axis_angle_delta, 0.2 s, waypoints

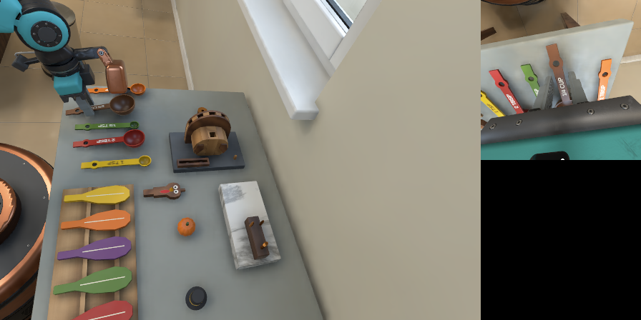R 393 173 763, 20 4 -98, -19 98 0, 27. Camera 577 -365 1322, 29 55 -78, 96 -12 27

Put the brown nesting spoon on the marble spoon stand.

position: 0.0 0.0 0.0; rotation: -0.08 1.00 -0.02 0.1; gripper: 0.0
